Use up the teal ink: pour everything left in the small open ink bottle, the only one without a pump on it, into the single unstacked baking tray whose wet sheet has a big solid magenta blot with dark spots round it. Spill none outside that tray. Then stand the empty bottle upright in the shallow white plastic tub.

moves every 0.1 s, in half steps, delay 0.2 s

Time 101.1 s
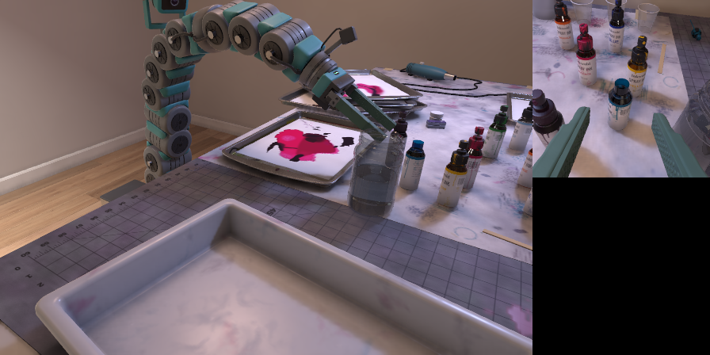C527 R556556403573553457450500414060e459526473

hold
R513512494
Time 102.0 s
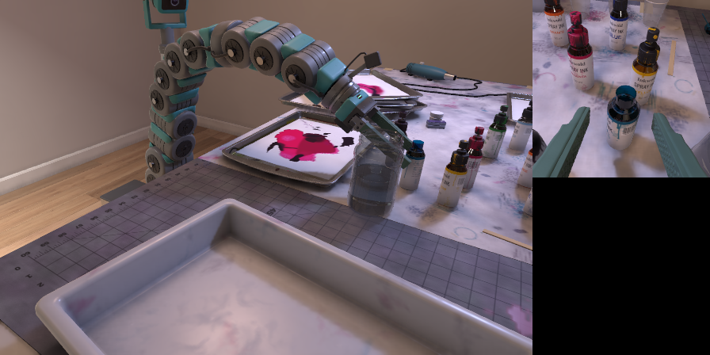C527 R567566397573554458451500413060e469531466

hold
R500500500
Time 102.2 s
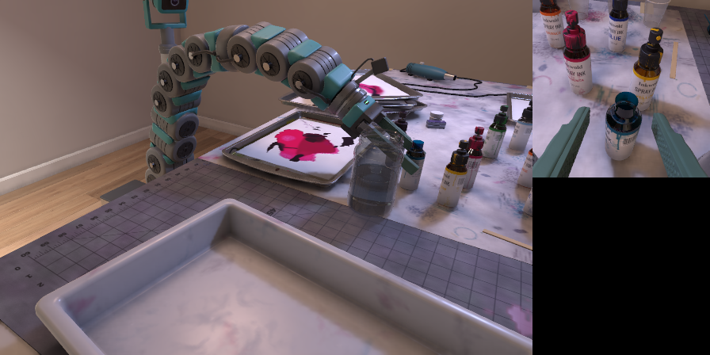C527 R570567396573554458451500413060e471533465

R497498500
hold
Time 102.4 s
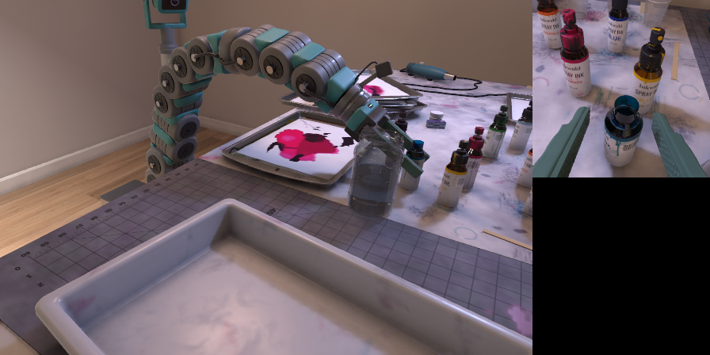C527 R571568395573553458451500413060e472533464

R497500500499500498495
R498498501
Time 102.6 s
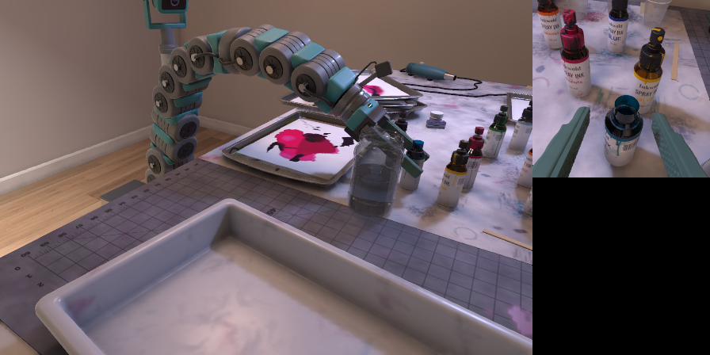C527 R571568395573553458451500413060e472533464

hold
R499498498500500500495
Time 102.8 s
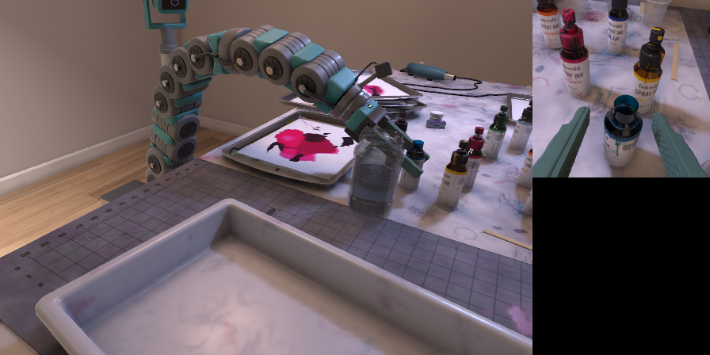C527 R571568395574553458451500413060e472533464

hold
R497498500502500499495
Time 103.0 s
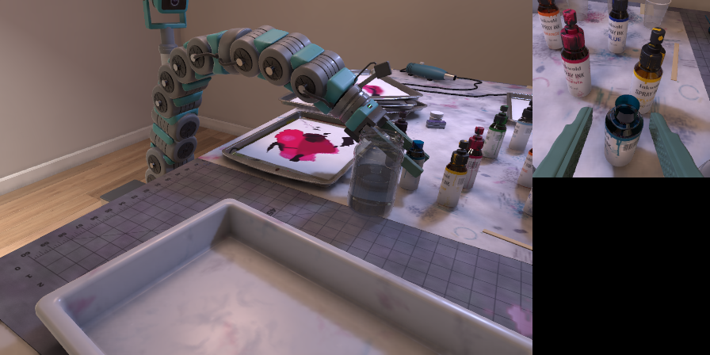C527 R571568395574553458451500413055e472533464

hold
R498498501500500500495
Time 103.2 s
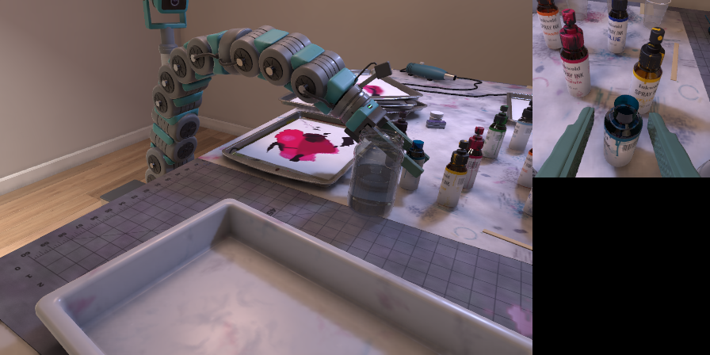C527 R571568395574553458451500413051e472533464

hold
R497498500500500500495
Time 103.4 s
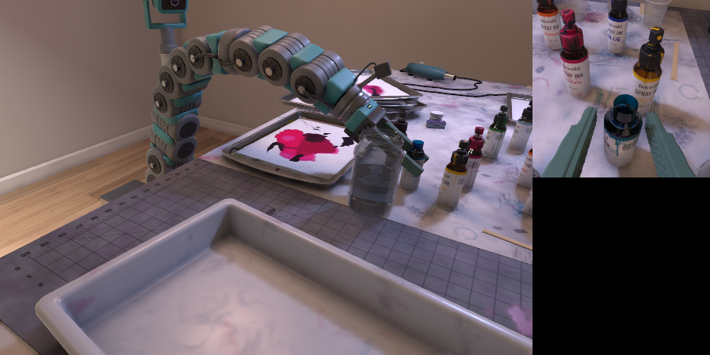C527 R571568395574553458451500413046e472533464

R497498500
R497498500500500500495
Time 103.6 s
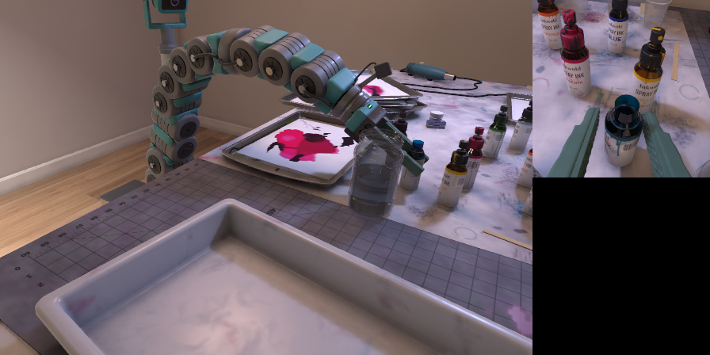C527 R571568395574553458451500413041e472533464

hold
R498498501500500500495
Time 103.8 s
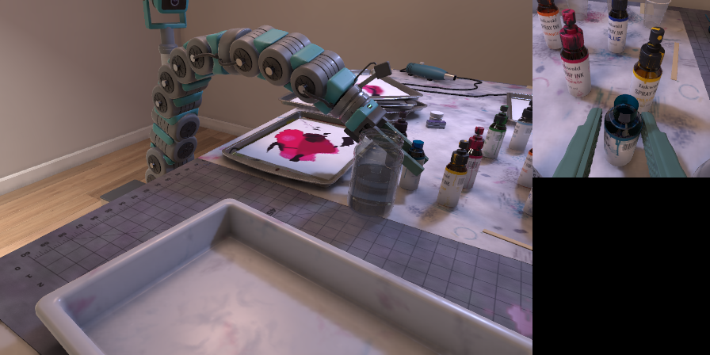C527 R571568395574553458451500413036e472533464

hold
R497498500500500500495
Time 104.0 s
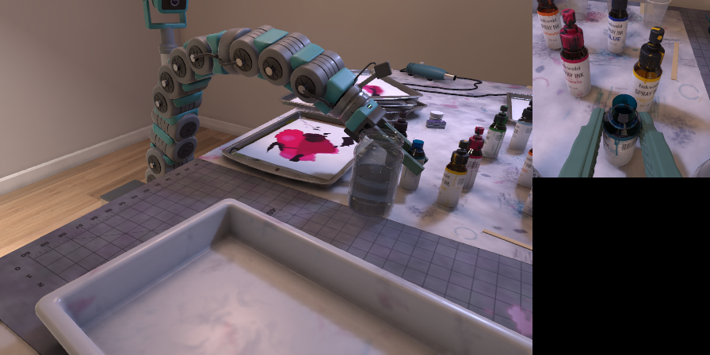C527 R571568395574553458451500413031e472533464

R497496500
R497484500
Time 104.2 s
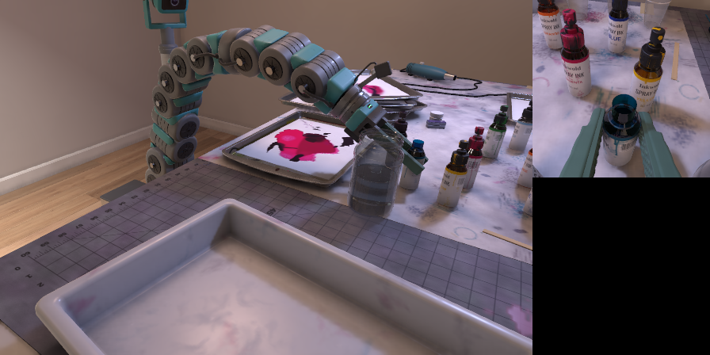C527 R571568395574553458451500413030e472533464

R493468504
R480454514500498500500
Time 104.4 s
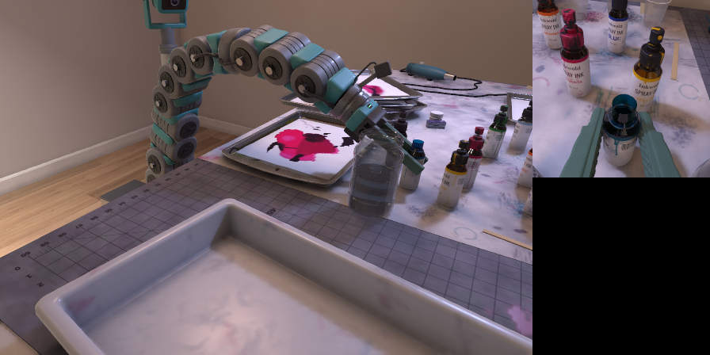C527 R571568395574553458451500413030e472533464

R465448524500494500500
R447454540500492500500
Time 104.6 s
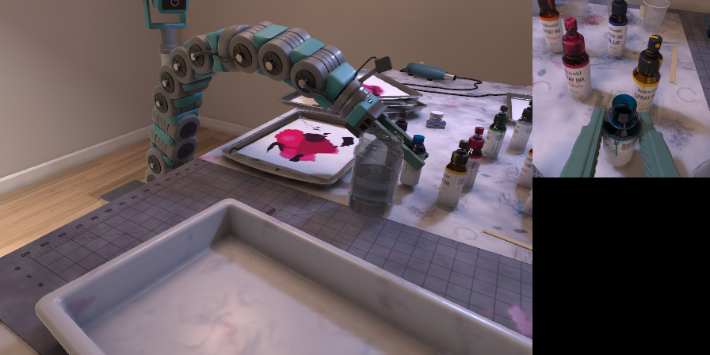C527 R570565395574553458450500413030e472532465

R432464553500492500500
R428474567500488500500
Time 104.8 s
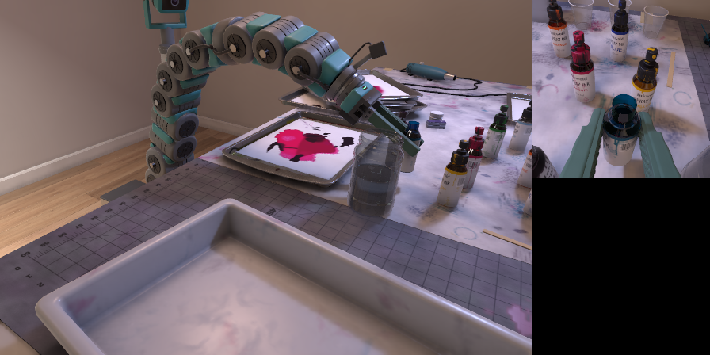C527 R567559398575553459452500412030e468530466

R432488571501486502500e423480542
R440500572501486502500
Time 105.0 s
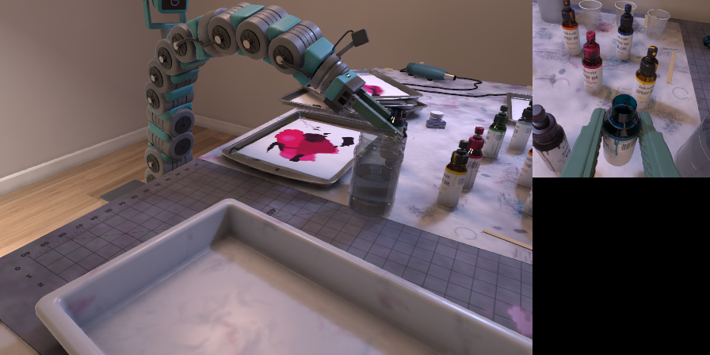C527 R559555404576552461455500411030e460527470

R449504567501486502500
R462506554501488502500
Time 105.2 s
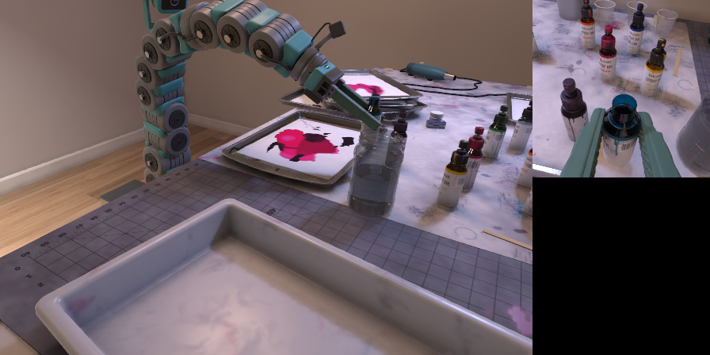C527 R554554410578552464458500409030e451524475

R475502535501490502500
R487504519
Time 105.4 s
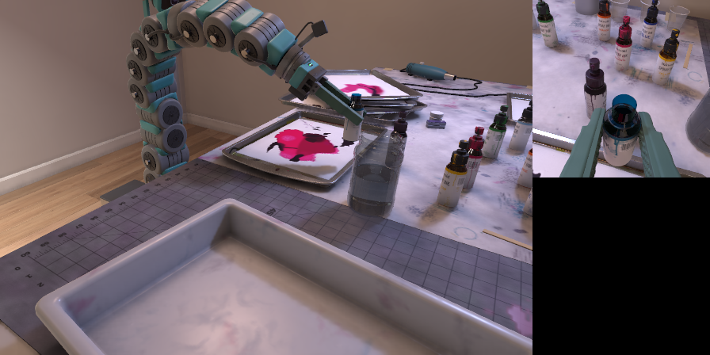C527 R547554417579552468463500407030e443524479

hold
hold
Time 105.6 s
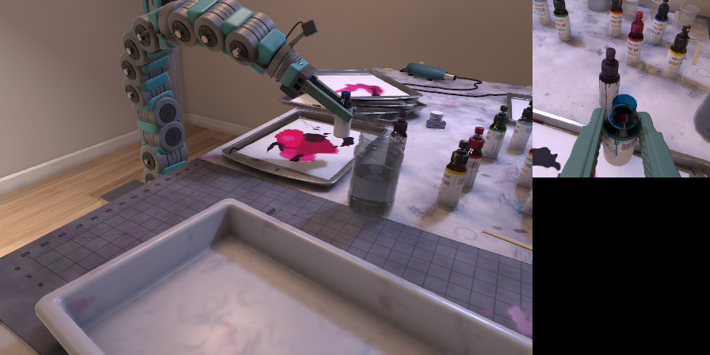C527 R543555423581552472467500405030e439524480

hold
hold
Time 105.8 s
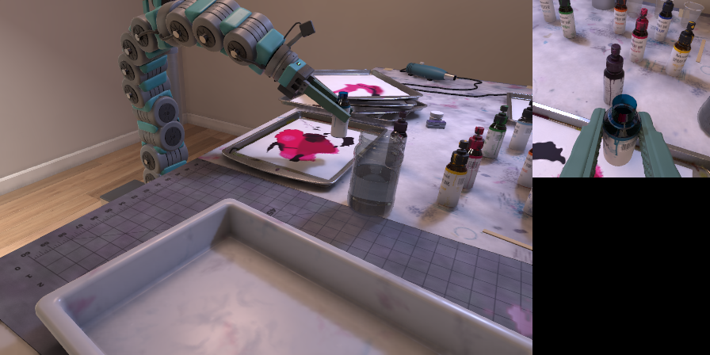C527 R543555424581553473468500405030e438524480

hold
R496502501493498501500
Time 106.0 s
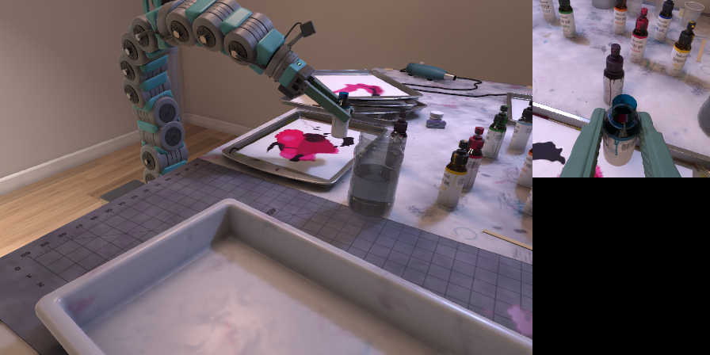C527 R543555424580553473468500405030e438524480

R493504501484494503500
R488506502477490507500
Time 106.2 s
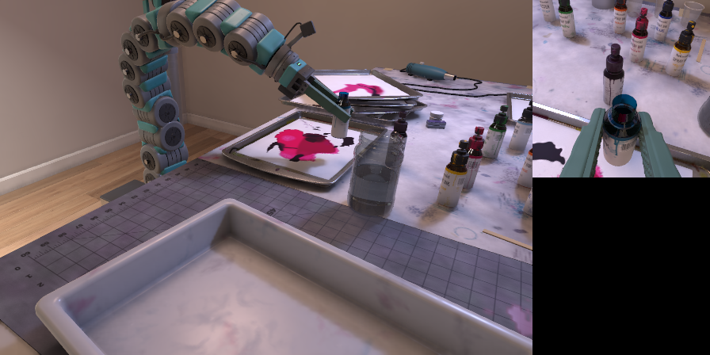C527 R543555424580553473468500405030e438524480

R487508503472486508500
R487508503468486509500
